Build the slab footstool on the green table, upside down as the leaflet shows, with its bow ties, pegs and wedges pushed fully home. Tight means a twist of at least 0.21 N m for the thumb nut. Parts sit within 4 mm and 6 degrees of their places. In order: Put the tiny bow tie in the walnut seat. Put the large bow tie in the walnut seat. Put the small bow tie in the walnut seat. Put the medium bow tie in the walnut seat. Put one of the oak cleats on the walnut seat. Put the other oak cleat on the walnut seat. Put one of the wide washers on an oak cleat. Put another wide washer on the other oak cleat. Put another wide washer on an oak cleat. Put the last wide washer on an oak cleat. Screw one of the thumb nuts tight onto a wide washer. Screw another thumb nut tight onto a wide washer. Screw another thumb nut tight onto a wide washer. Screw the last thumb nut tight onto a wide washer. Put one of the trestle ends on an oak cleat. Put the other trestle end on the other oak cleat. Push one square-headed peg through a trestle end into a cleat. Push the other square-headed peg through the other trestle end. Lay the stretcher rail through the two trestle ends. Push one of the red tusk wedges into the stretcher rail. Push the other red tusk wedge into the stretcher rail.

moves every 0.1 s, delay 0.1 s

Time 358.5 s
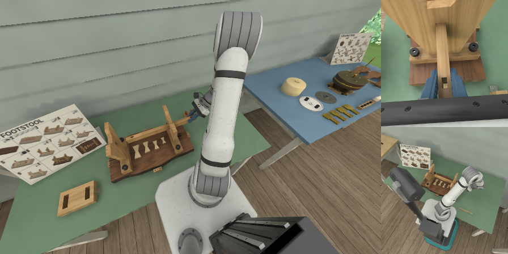C554 R493649369435570472460500592020e525528336

R484499493
hold
hold
hold
hold
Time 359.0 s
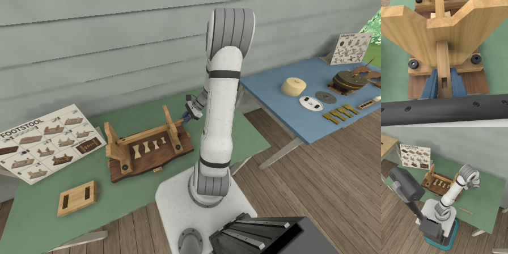C554 R488649367435570472460500592020e523528335

hold
R498499499499500501500
R496499498
R495500497
R496500498
R496499498
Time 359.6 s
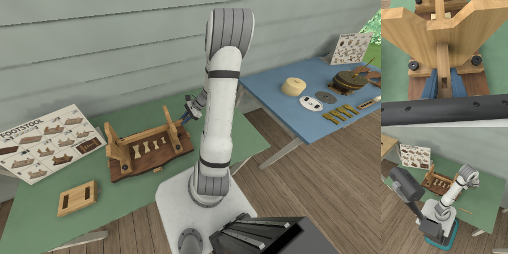C554 R486649366435570471460500592020e522527335

R495499498
R495499498
R496499498
R496499498
R495500497
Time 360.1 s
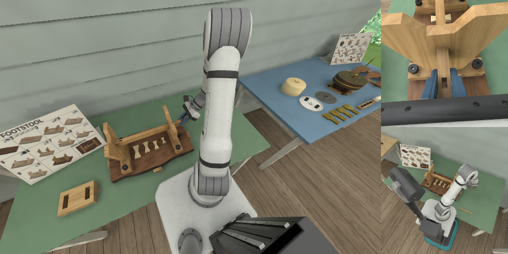C554 R484649365434570471460500592020e521527334

R495500497
R496499498
R497499499
hold
hold
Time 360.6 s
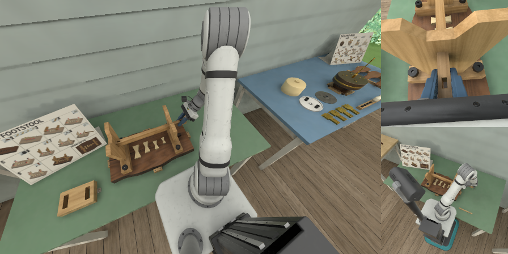C554 R482649364435570471460500592020e520527334

hold
R496499498
R492499496
R489499495
R489499495
hold
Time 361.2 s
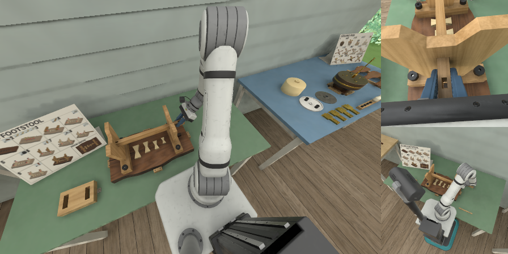C554 R478649362435570471460500592020e517526333

R498499499
hold
hold
R500500500500500500514
hold
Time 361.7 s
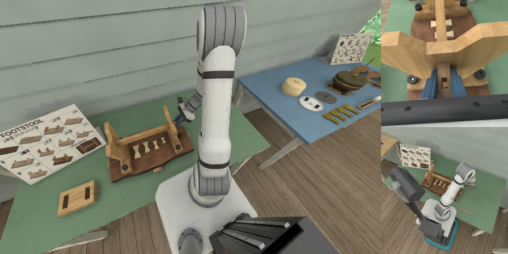C554 R477649362435570471460500592020e517526333

hold
hold
R503500501
R508500503
R512500505
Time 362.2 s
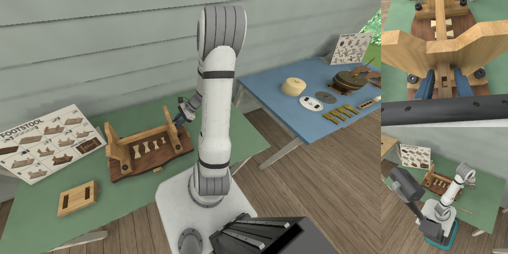C554 R478649362435570471460500592034e518526334

R513500506
R510500504
hold
hold
R499499500500500500466
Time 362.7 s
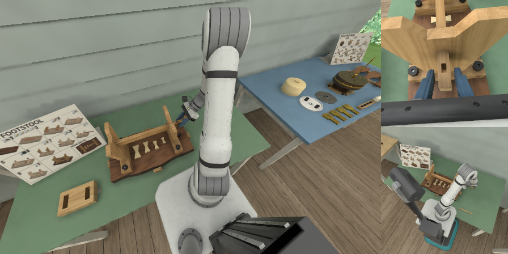C554 R482649364435570471460500592034e520527334

hold
R500500500
hold
hold
hold
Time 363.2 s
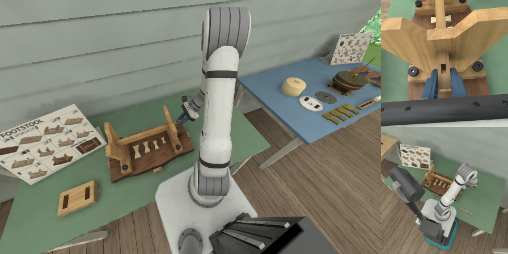C554 R482649364435570471460500592020e520527334

R499500499
R494500497
R488500495
R485501494
R486501494
hold
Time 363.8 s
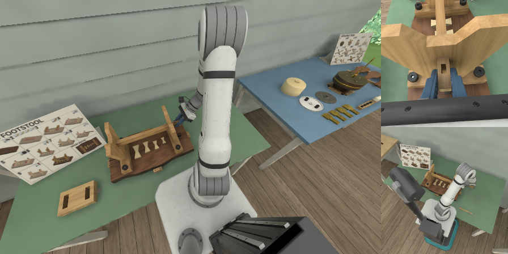C554 R477649362435570471460500592020e517526333

R499501500
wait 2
R499500500
hold
R500500500500500500518
hold
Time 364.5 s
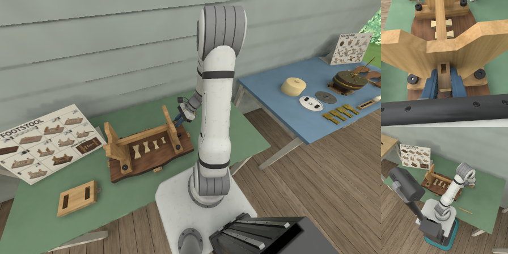C554 R477649362435570471460500592020e517526333

hold
hold
hold
hold
R501498500
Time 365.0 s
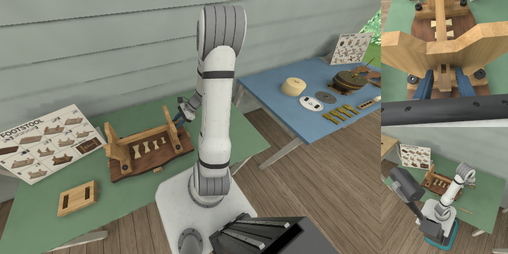C554 R477649362435570471460500592038e517526333

R506490503
R512480507500500499500
R516472516502500496500
R517470526504500492500
R515481540506500485500
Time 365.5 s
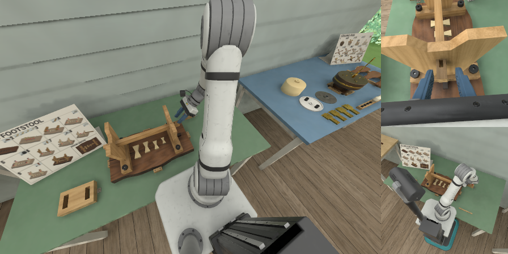C554 R483638369439575473460500592038e519522326

R513497550508500480504
R511517553509500479500
R510532551509500480500
R510540548509500481500
R510544545509500481500
